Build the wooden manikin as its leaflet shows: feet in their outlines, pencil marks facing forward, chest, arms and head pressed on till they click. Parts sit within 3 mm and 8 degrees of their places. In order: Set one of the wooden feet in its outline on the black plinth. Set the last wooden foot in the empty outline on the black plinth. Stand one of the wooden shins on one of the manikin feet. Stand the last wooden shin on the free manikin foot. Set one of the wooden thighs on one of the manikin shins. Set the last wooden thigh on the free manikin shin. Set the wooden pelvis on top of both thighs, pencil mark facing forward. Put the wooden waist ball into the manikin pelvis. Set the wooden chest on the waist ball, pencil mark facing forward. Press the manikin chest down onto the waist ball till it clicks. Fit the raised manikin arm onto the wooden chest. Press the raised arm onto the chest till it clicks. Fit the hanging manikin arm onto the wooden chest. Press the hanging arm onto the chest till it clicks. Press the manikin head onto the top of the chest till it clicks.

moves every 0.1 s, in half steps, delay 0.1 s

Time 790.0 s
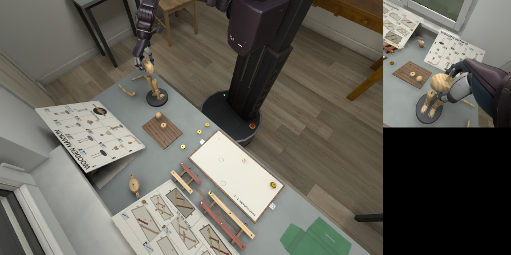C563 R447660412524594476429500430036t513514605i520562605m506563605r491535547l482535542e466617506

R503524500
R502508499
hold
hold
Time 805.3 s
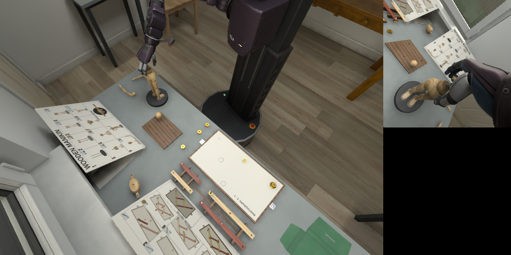C563 R449661411490599505445499416058t513504605i520574605m505575606r491534555l482532549e465608495

R506432498
R504428499e511464504
R502432499e511466501
R502444499e510472502
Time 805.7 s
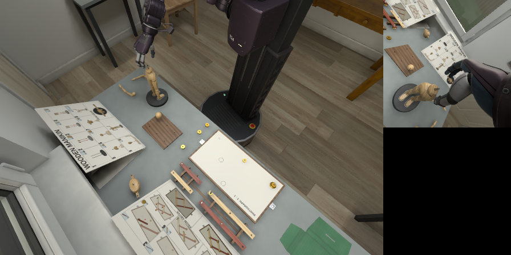C563 R449647411490599505445499416058t513504605i520574605m505575606r491534555l482532550e467601496

R503462497
R502480499
R502494499
hold
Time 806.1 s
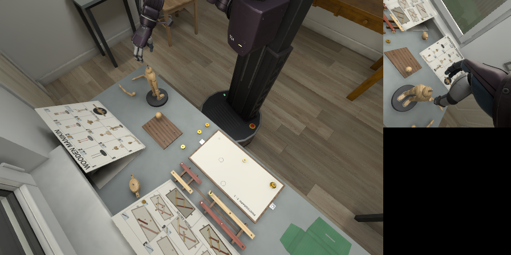C563 R449642411490599505445499416058t513504605i520574605m505575606r491534555l482532550e467599496

hold
hold
hold
R503500497
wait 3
B502502503
B508507513
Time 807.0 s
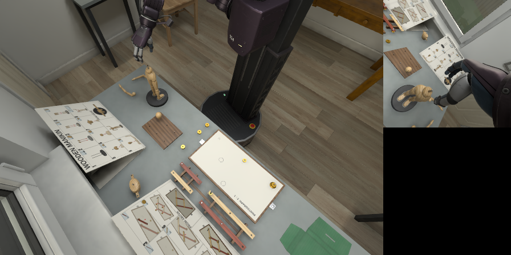C563 R449642411490599505445499416058t513504605i520574605m505575606r491534555l482532550e467599496

B517514528
B526522543
B533530555
R499502493 B539536565
